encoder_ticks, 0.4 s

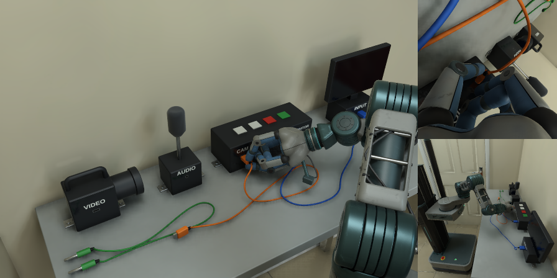R joints -32 78 57 91 -77 26 -61, 642 60 60, 45 79 -41, 24 33 91, 3, tips 0 -19 160, -15 0 129, 0 3 149, 22 0 97. Torso joints 512. Base. Camera -98 526 785, 72 -34 -60, -44 -90 -2
1689,2935,2691,3079,1170,2346,1356,3,0,-19,160,-15,0,129,0,3,149,22,0,97,512,0,0,2048

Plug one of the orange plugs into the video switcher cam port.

1695,2919,2699,3064,1173,2332,1361,0,0,8,145,-18,0,127,0,-15,136,23,0,98,512,0,0,2048
